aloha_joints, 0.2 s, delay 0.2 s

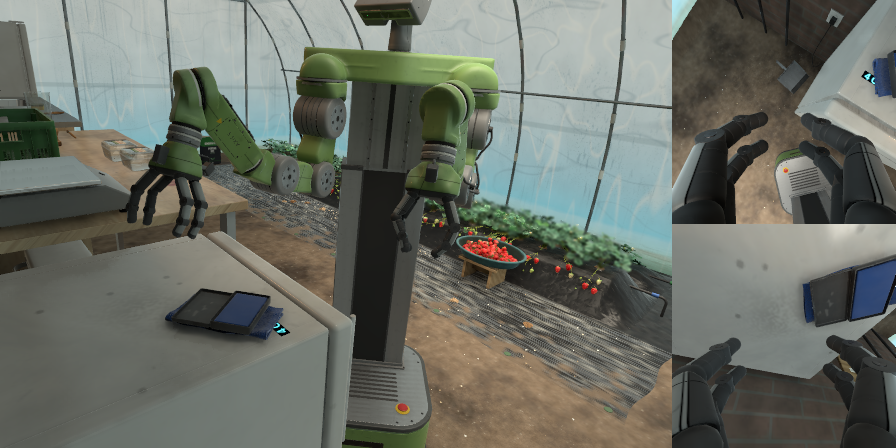R joints 26 10 82 45 63 -149 -32, 563 -426 160, 38 -15 -91, 37 93 0, 96, tips 18 -56 147, 18 56 147, -18 55 147, -18 -55 146. L joints -18 6 90 40 111 156 -155, 564 45 158, 33 -8 -94, -26 -97 0, 36, tips 18 26 147, 18 -26 146, -18 -26 147, -18 26 147. Torso joints 580. Camera 1271 -71 453, -93 -5 -35, -8 100 6
[-0.315, 0.104, 1.568, 0.701, 1.944, 2.727, -2.702, 0.28, 0.018, 0.026, 0.147, 0.018, -0.026, 0.146, -0.018, -0.026, 0.147, -0.018, 0.026, 0.147, 0.458, 0.173, 1.432, 0.788, 1.097, -2.597, -0.565, 0.76, 0.018, -0.056, 0.147, 0.018, 0.056, 0.147, -0.018, 0.055, 0.147, -0.018, -0.055, 0.146, 0.580]

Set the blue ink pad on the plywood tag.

done
